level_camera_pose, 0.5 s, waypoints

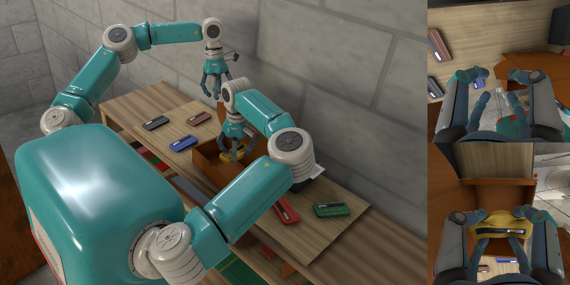R 89 711 908, 6 100 5, -99 5 15, 53, tips 0 -34 123, 39 0 123, 0 33 123, -33 0 123. L 32 631 1120, 11 98 -17, 98 -14 -15, 45, tips 0 29 123, 29 0 123, 0 -29 123, -29 0 123. Base. Camera 853, 2 60 80, 100 -3 0
R522678477506600505401505515053t500500500i500500500m500500500r500500500 L508658530511598483598486485045t500500500i500500500m500500500r500500500 B500500500

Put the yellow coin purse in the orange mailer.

R522690477506600505401505515049t500501500i499500500m500498499r501500500 B499500500
